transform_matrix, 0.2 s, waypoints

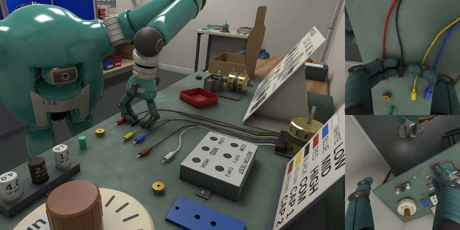R 355 -110 333, 0 0 -100, 0 100 0, 126, tips 0 -75 146, 12 74 147, -12 74 147. L 459 146 2, -9 -11 -99, 88 45 -13, 18, tips 0 18 129, 12 -17 131, -12 -17 131. Base. Camera 1033 -115 338, -75 50 -44, 53 84 5
right matrix: -1.000 0.000 0.000 0.355 0.000 1.000 0.000 -0.110 0.000 0.000 -1.000 0.333; gripper: 0.126; thumb: 0.000 -0.075 0.146; index: 0.012 0.074 0.147; middle: -0.012 0.074 0.147
left matrix: -0.456 0.885 -0.092 0.459 0.888 0.447 -0.108 0.146 -0.054 -0.131 -0.990 0.002; gripper: 0.018; thumb: 0.000 0.018 0.129; index: 0.012 -0.017 0.131; middle: -0.012 -0.017 0.131
base: 0.000 0.000 0.000

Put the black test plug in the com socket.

left matrix: -0.446 0.895 0.018 0.469 0.893 0.446 -0.052 0.151 -0.055 -0.008 -0.998 -0.001
base: 0.000 -0.001 0.000
